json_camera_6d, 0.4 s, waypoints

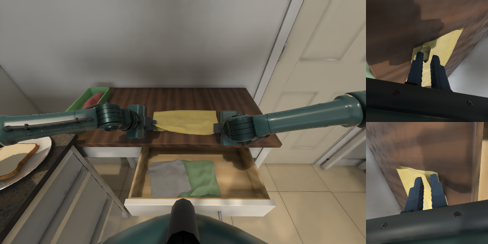R 149 24 574, 1 4 100, 0 100 -4, 13. L -122 10 583, 37 11 92, 1 -99 12, 14. Base. Head 0 42. Camera 1280, 0 -74 -67
{"right": {"position": [0.149, 0.024, 0.574], "rotation": [1.000, -0.002, -0.005, 0.002, 0.999, -0.040], "gripper": 0.013}, "left": {"position": [-0.122, 0.010, 0.583], "rotation": [-0.928, 0.037, 0.371, 0.008, -0.993, 0.118], "gripper": 0.014}, "base": [0.000, 0.000, 0.000], "head": [0.000, 0.732]}

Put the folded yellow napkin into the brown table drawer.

{"right": {"position": [0.149, 0.019, 0.556], "rotation": [1.000, -0.002, -0.005, 0.002, 0.999, -0.039], "gripper": 0.013}, "left": {"position": [-0.126, 0.005, 0.566], "rotation": [-0.927, 0.038, 0.373, 0.006, -0.993, 0.117], "gripper": 0.014}, "base": [0.000, 0.000, 0.000], "head": [0.000, 0.732]}
